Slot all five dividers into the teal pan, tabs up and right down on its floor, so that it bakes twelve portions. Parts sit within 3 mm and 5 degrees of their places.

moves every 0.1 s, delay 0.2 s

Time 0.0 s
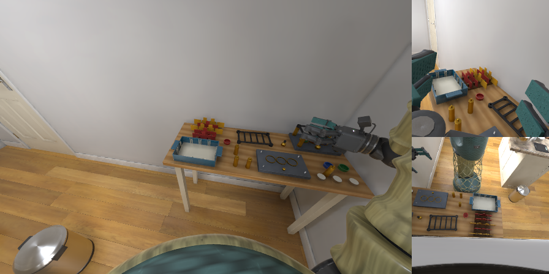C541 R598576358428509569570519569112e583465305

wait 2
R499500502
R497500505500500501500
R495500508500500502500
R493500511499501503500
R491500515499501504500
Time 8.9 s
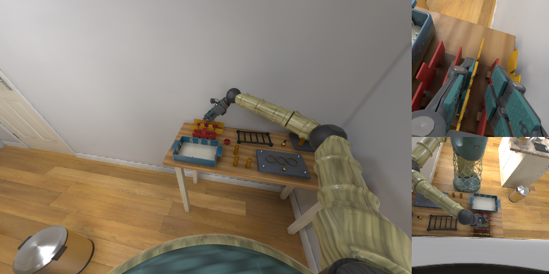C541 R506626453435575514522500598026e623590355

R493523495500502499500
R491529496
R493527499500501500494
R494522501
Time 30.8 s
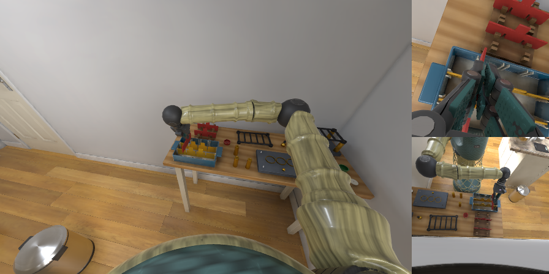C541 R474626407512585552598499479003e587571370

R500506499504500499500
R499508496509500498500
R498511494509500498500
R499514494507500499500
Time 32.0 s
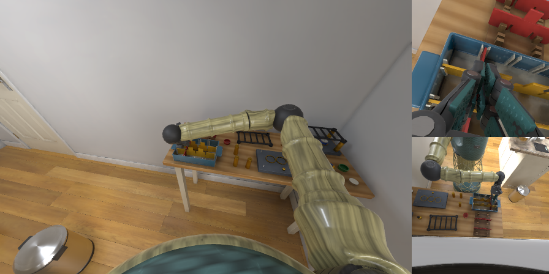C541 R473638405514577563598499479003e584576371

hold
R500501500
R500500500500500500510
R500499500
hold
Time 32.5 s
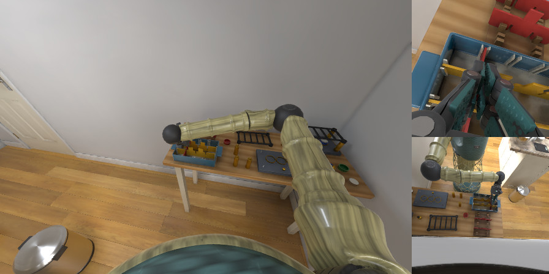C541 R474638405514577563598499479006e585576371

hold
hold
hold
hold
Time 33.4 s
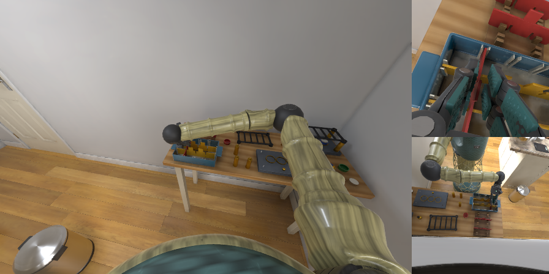C541 R474638405514577563598499479016e585576371

R503475504500495500503
R507472508500490500500
R511478513500484500500
R513486516500481500500
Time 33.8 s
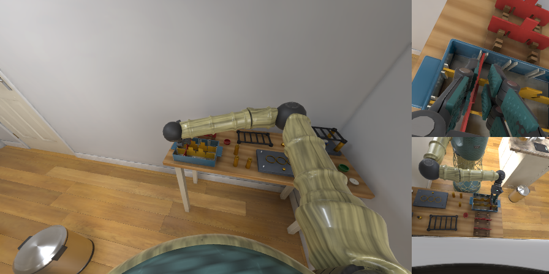C541 R475631406511577563599499484019e590571370

R514493516500481501500
R513498515500481501500
R513500515500481501500e537503485
R513501515500481501503e534505485
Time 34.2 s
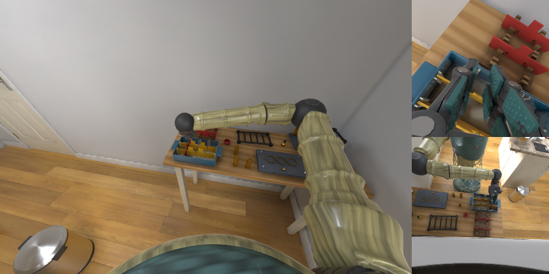C541 R480626413493576564599499511019e605568364

R514501515500480500500e534504484
R514500515500481500500e529501485
R514501515500481501500e527503485
R513501515500481501500e524502486
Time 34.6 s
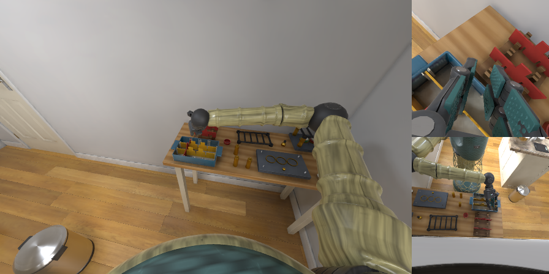C541 R486626419475576560592499539022e618569358

R513502515500481501500e521500487
R513500515500481501500e519500488
R514500514499480500503e517501489
R514501514500480500503
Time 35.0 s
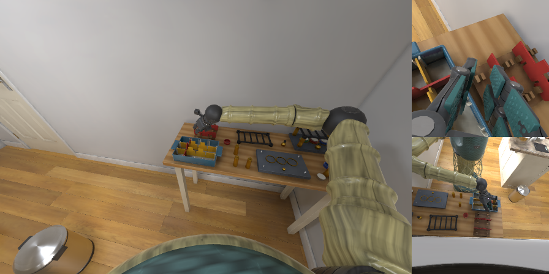C541 R493626427457576549575500566022e628570352

R514501515500481500500
R513500515500481500500
R513501514500481500500
R513501514500481501500
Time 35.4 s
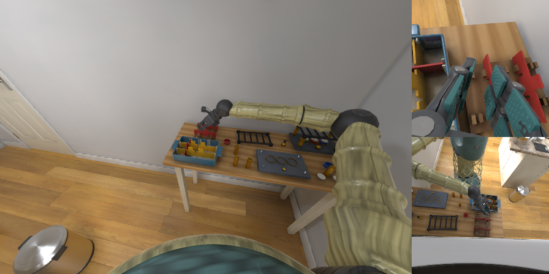C541 R498626432447576537557500582025e632571349

R513501514500481501500
R511501512500484500500
R507500508500488500500
R503499504501493500500
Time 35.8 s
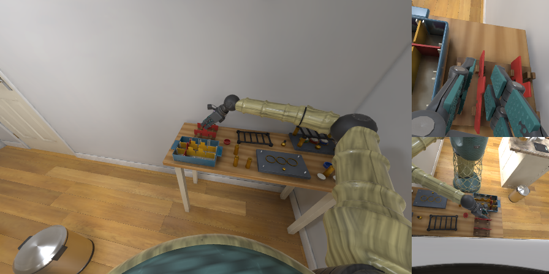C541 R504627438438576521532500595025e632576350

hold
R500500500500500500500
hold
R498501500
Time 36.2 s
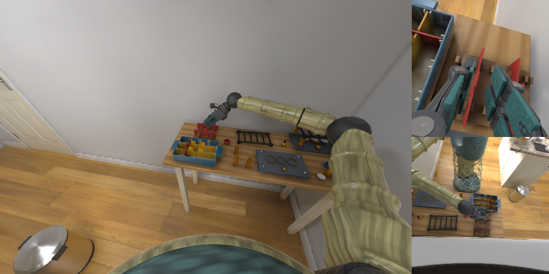C541 R506627440437576516524500597025e631578350

R493510501
R487520502500500500495
R485523503
R488519503e489511507
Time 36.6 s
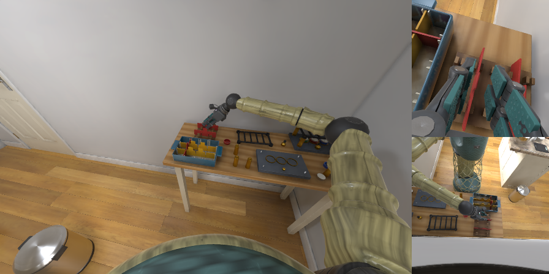C541 R503631441437576515524500597025e629579352

R494511501e495507503
Re498503501
R499499499
R499499499500500500480
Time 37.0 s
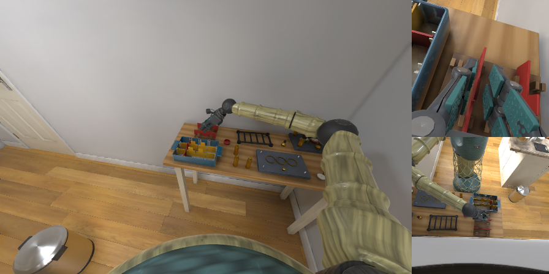C541 R500638441437576515524500597020e626583353

hold
hold
hold
hold
hold
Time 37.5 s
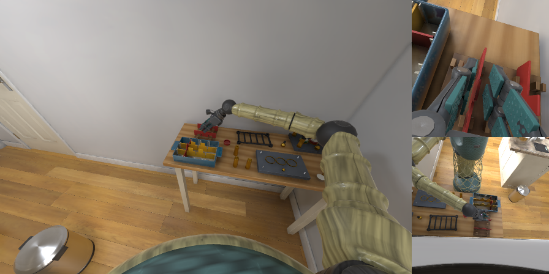C541 R500638441436576515524500597020e626584353

hold
hold
hold
hold
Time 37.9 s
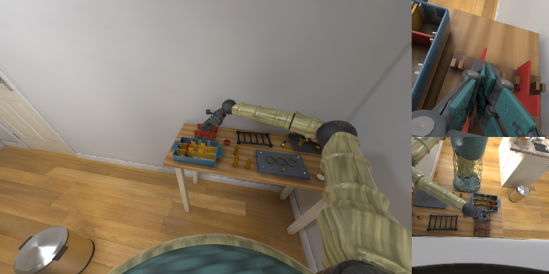C541 R500638441437576515524500597003e626584353

R499487500
R499473500500501499500
R499460497500504499500
R497456493500508499500
R497463489499513499500
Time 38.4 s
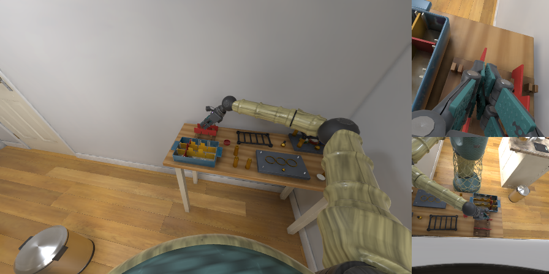C541 R499628441437576517526500596003e627578353

R496476486498517499500
R495488484498518499500
R494494484498518499500
R495498484498518499500e499486499
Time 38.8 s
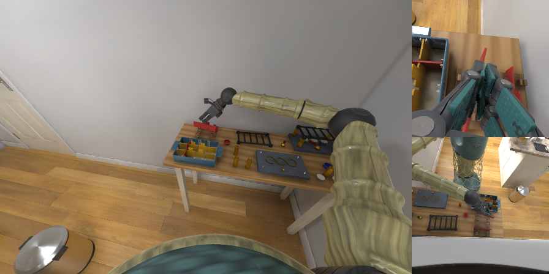C541 R498617436444577529548502588003e630567351

R495499484499518498500e498489500
R495501484499519498500
R495501484498519499500
R495501484498519499500
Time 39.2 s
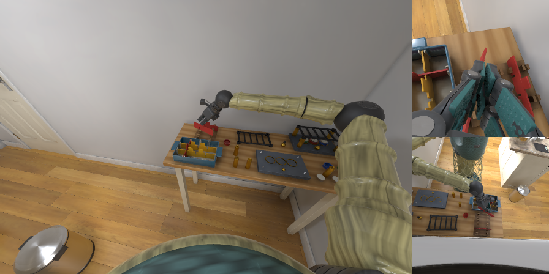C541 R496617429455579542570502572003e629561351

R495501484498519499500
R495501484498519499500
R495500484499518498500
R495500484499518498500
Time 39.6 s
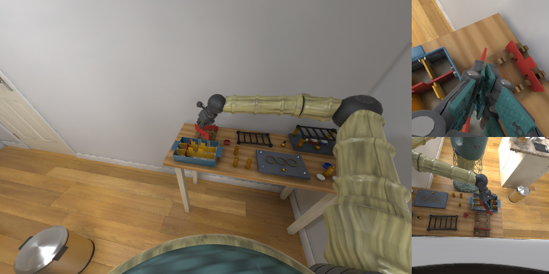C541 R494617422468580550587503550003e625558353

R495501484498519499500e482496510
R496501484498519499500e481497510
R496501484498519498500
R495501483498519498500
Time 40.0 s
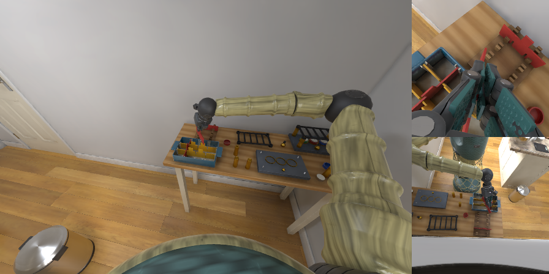C541 R492618415484582555597503524003e618555357

R494501483498518498500
R495501484499518498500
R496501485499518499500
R496500487498515499500
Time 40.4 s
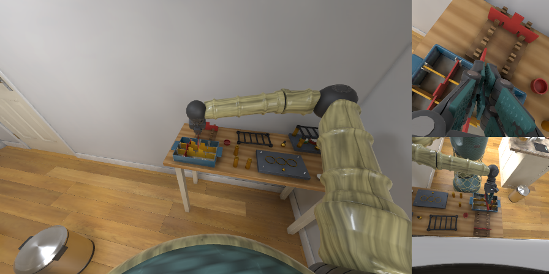C541 R490618408501583555600501497003e608552361

R497500490498511499500
R498500495499506499500
R499500498e497503502
R500500499500501500500
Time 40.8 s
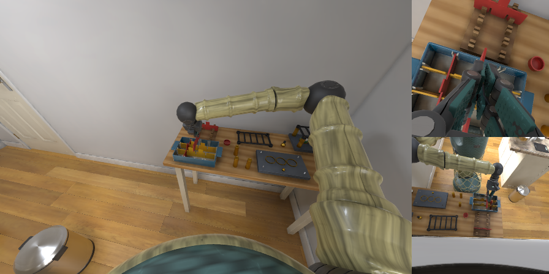C541 R489618404511584552598500480003e601551363

R500500500
hold
hold
hold
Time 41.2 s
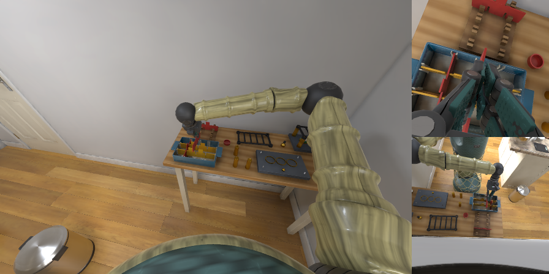C541 R489619404512584552598500479003e601552364

R499508500
R499517500501499500500
R499520501
R500518500
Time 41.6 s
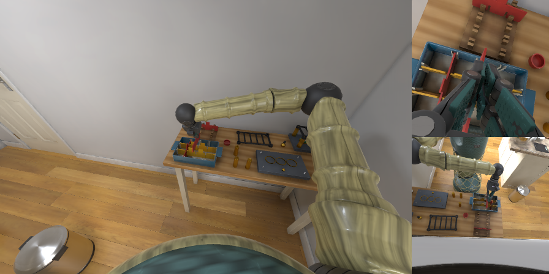C541 R489623404511584553598500480003e600553364

R500513500
R500508501
R499506499504500499500
R499508496508500498500
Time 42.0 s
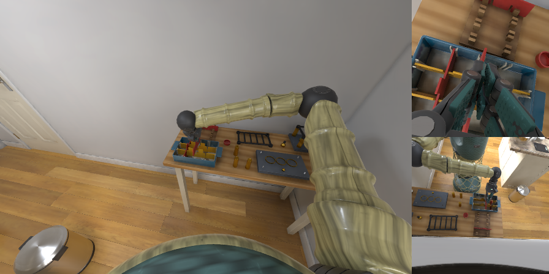C541 R489628404511584553598500480003e600556365

R499511494509500498500
R499514494508500498500
R499516496
R499517498502500500500
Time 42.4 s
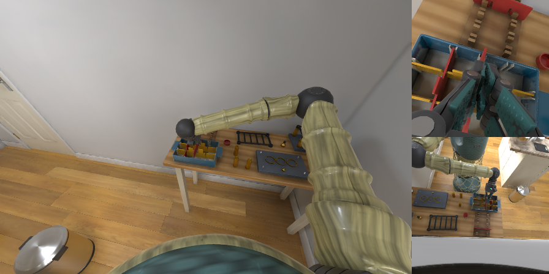C541 R488633402513577563598500480003e597558366

R500515499
R500511499
R500506499
hold
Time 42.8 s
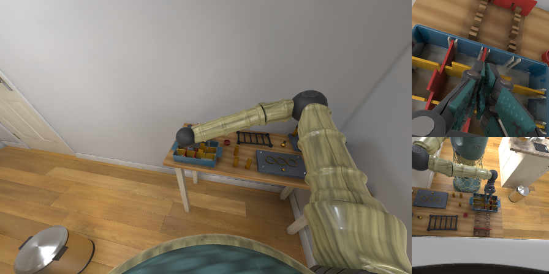C541 R488639402513576564598500480003e595561367

hold
R500500500
R500499500500500500510
hold
hold
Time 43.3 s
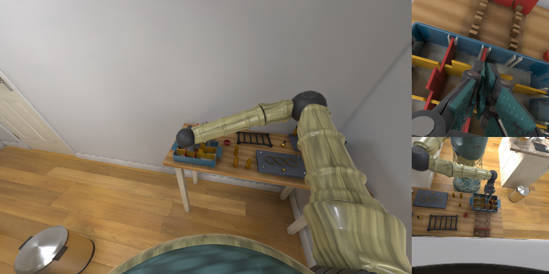C541 R488639402513576564598500480003e596561367

hold
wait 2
R500487502500499500500e504496498
R501475505500497500503e511488495
R504471512500490500500e519486491
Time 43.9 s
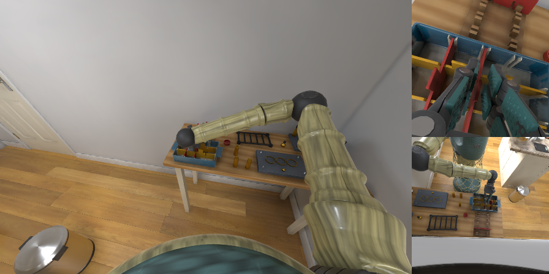C541 R488639402513576564598500480016e596560367

R507475520500484500500
R510486525500482500500
R510495526500481500500
R509499526500480501500
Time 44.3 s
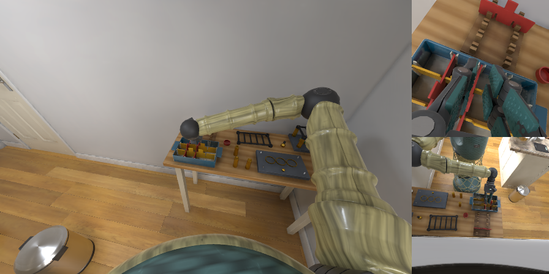C541 R490628409503576566600500496019e607556362

R509500526500480501503
R509501525500481501500
R509502526500481501500
R509502526500480501500
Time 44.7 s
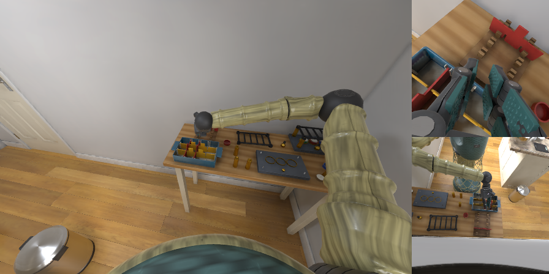C541 R495628421482576563596500528022e619556356

R510501525500480501500
R510501525500480500500e515504491
R509501525500480500500
R508501525500481501500
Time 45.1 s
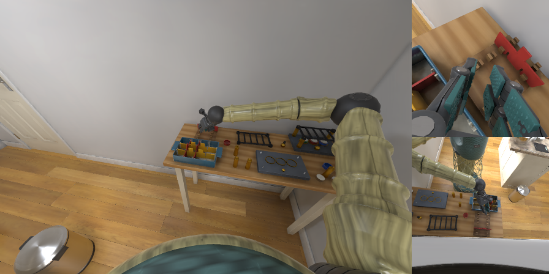C541 R499628430466575556586500551022e626557352

R509500525501481501503
R510500525501481501503
R509501524500481501500
R509501524500481501500
